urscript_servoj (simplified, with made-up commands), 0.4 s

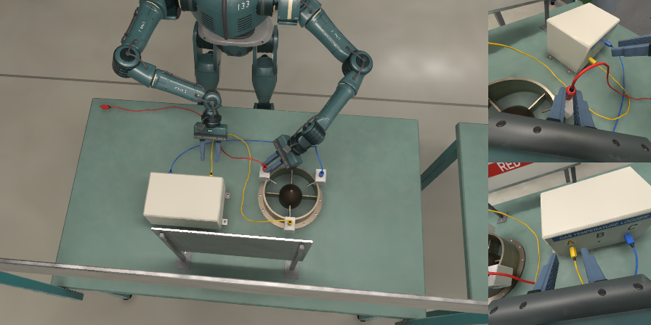R joints 96 16 -111 99 42 -71 -79, 570 -20 143, 75 0 -67, -2 -100 -1, 40. L joints 63 52 -65 86 -75 48 139, 586 182 144, 39 -68 -62, -87 -50 1, 14. Torso joints 441. Base. Camera 1149 202 1691, -35 -6 -94, -10 99 -3
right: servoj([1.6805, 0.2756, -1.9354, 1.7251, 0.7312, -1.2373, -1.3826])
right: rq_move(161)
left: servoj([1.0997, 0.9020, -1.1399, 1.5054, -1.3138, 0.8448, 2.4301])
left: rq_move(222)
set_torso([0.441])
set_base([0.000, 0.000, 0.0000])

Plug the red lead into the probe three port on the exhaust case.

left: servoj([1.0887, 0.9014, -1.1411, 1.5024, -1.3138, 0.8366, 2.4204])
left: rq_move(254)
set_base([0.000, 0.000, 0.0002])
